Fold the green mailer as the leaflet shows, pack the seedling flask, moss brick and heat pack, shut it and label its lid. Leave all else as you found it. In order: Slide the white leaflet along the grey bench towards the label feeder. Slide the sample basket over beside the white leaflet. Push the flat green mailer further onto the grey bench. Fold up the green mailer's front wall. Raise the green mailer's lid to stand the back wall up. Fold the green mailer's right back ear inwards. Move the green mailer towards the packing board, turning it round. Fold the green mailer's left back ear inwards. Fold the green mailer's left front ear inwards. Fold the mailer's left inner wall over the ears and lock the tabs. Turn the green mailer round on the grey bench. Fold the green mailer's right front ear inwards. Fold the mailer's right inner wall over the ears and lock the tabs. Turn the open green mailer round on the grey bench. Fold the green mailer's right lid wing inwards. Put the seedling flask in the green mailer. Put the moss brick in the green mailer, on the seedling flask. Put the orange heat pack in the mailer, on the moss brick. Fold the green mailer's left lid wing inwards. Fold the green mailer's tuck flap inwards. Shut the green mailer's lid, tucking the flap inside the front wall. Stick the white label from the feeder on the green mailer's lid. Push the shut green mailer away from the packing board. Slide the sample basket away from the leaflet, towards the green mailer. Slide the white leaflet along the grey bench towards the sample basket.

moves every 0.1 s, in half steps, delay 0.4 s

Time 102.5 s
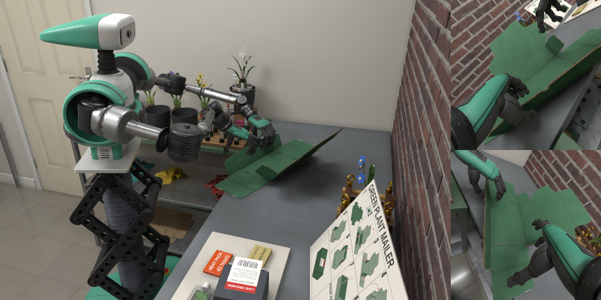C527 R511668577500600500598500519096t521484620i522633606m504632612r486582617l475565604e470612488 L540683630520595475441532574040t515480625i521426625m504426626r488425622l472423609e439625678

Rr500501499 Lr500505500
Lt500494500i500505500m500506500r500505500l500505500
Lt500495500i500505500m500506500r500505500l500505500
Lt500495500i500505500m500506500r500505500l500505500
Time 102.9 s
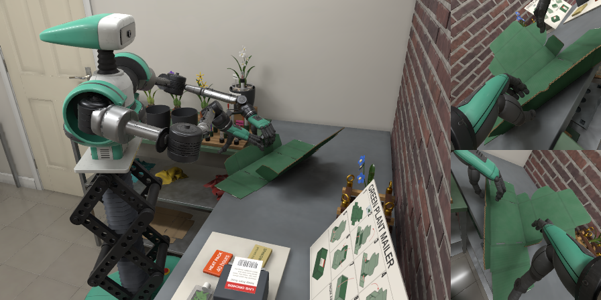C527 R511668577500600500598500519096t515464606i521630607m504630608r488630605l469624584e470612488 L540683630520595475441532574038t515479625i521427625m504427626r488426622l472424609e439625678

Lt499495500i500505500m500506500r500505500l500505500
Lt499495500i500505500m500506500r500505500l500505500
Lt500495500i500505500m500506500r500505500l500505500
Lt500494500i500505500m500506500r500505500l500505500
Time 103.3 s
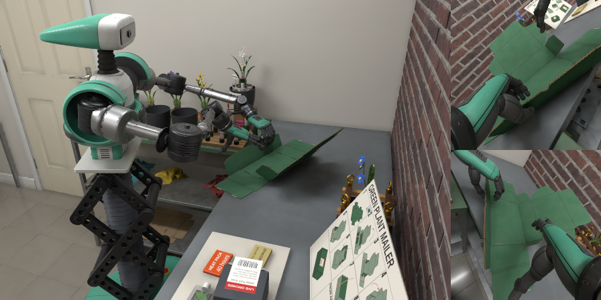C527 R511668577500600500598500519096t515464606i521630607m504630608r488631604l469625584e470612488 L540683630520595475441532574025t516473625i521432625m504434626r488432622l472430609e439625678

Lt500494500i500505500m500506500r500505500l500505500
Lt500494500i500506500m500506500r500505500l500505500
Lt500493500i500506500r500506500l500506500
Lt500498499i500506499m500503499r500506500l501506500
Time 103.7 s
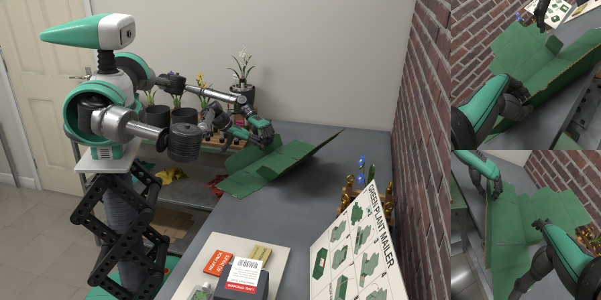C527 R511668577500600500598500519096t515464606i521630607m504630608r488631604l469625584e470612488 L540683630520595475441532574011t515467625i521440626m504442626r488439622l472437609e439625678

Lt501486494i500506497m500504497r500507500l501507500
Lt504470486i499513494m501509495
Lt506457475i498520489m501512493
Lt506458475i498521489m501513493r501507496
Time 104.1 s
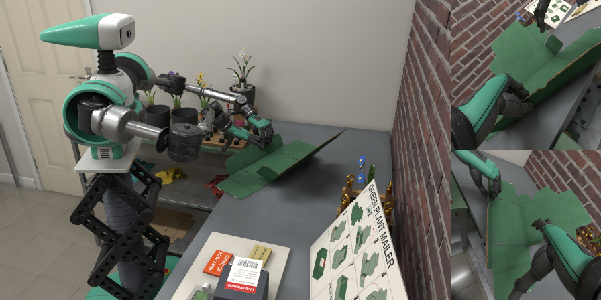C527 R511668577500600500598500519096t515464606i521630607m504630608r488631604l469625584e470612488 L540683630520595475441532574000t515462626i521446626m504447627r488446622l472444609e439625678

Lr502508496l500501500
R499498496 L497500497500498500500
R499496470500508500500 L487496477500488500500
R500492443500516500500 L473494457500476500500i499522488r500505497
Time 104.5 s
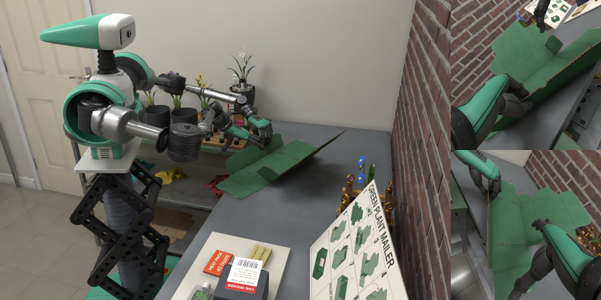C527 R511668577500600500598500519096t515464606i521630607m504630608r488631604l469625584e470612488 L540683630520595475441532574000t515459624i521447625m503448625r487450623l473450609e439625678

R499490436500518500500 L468492451500472500500
R500490446500514500500e485488463 L469494456500476500500e491460520
R500492453500512500500 L473498460500478500500e499464514
R503494456500510500500 L473500460498480501500e496482508
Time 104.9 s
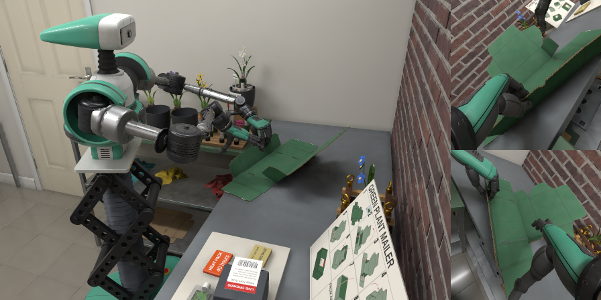C527 R511667574500600500599500516096t515464606i521630607m504630608r488631604l469625584e469612487 L539683627521595476437532571000t515459624i521446625m503449625r488452622l473451609e438625679

R503496459498510501500 L474500459497482500500
R502494462500508500500 L476498461498480501500
R503494459500508500500 L477498462500480500500
R507494448500502500500 L470500454500474500500t504460476i500524488r501503499
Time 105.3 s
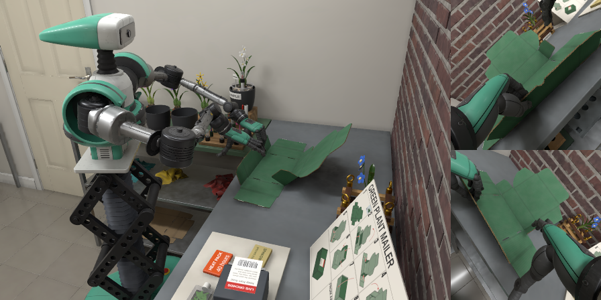C527 R511666563500600500600500506096t515464606i521630607m504630608r488631604l469625584e466610478 L533682618525595480426532559000t515458624i520445625m503449625r487453621l473451609e436618683

R512494436498496501500 L464500444500468500500
R519496428500488500500 L460498435500462500500
R523496430500480500500 L460496432500462500500
R523498437500476500500e459482453 L460496432500462500500
